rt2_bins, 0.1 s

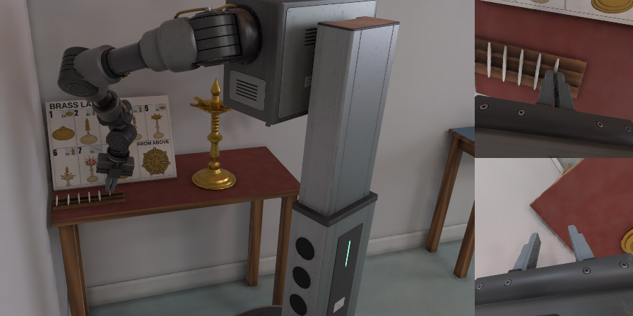R 466 -362 866, 31 -8 -95, -61 75 -26, 46. L 555 282 744, 31 10 -94, -42 -88 -23, 5. Base. Camera -706 910 1496, 66 -62 -42, -67 -74 4

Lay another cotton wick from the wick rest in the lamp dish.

0 128 128 128 128 128 128 147 128 126 148 131 131 111 254 128 128 128
